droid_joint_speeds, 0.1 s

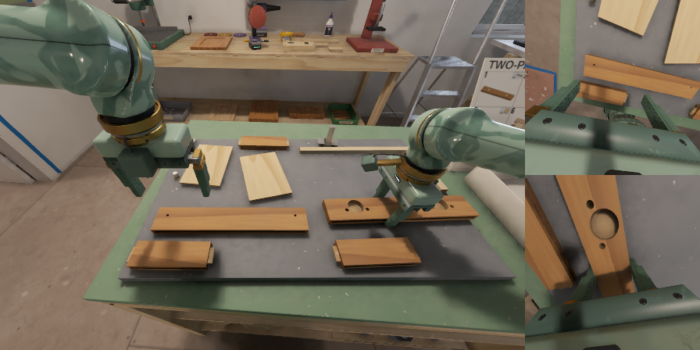R joints 95 64 -85 121 122 -111 0, 440 -287 35, 0 -1 -100, 100 4 0, 57. L joints 137 42 -110 124 143 -96 104, 406 162 150, 0 0 -100, 0 -100 0, 110. Torso joints 242. Base. Head 0 47. Camera 188 0 417, 69 0 -73, 0 -100 0

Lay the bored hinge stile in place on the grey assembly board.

[0.34, -0.28, 0.03, -0.43, 0.45, -0.33, 0.04, 0.58, -0.01, 0.00, 0.00, -0.02, 0.00, 0.00, -0.01, 0.00, 0.000, 0.000, 0.000, 0.00, 0.00, 0.00]
